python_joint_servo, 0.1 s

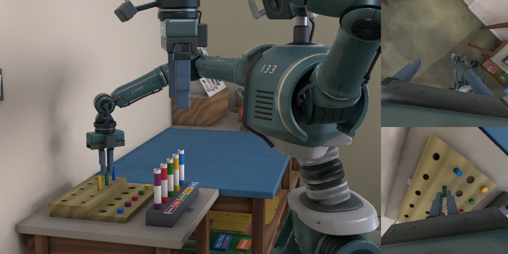R joints 98 59 -122 71 -77 67 -105, 501 -464 87, 0 0 -100, -92 -39 0, 11. L joints -3 124 22 98 127 -101 19, 358 402 436, 0 0 -100, 0 -100 0, 110. Torso joints 426. Base. Camera 451 1312 563, -12 -97 -19, -99 12 -1
right.servo_j([1.705, 1.034, -2.136, 1.247, -1.345, 1.169, -1.824])
right.gripper.move(0.011)
left.servo_j([-0.047, 2.162, 0.392, 1.702, 2.214, -1.770, 0.333])
left.gripper.move(0.110)
torso.move(0.426)
base.move(0.000, 0.000, 0.000)

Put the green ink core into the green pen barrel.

right.servo_j([1.722, 1.041, -2.134, 1.256, -1.349, 1.186, -1.821])
right.gripper.move(0.007)
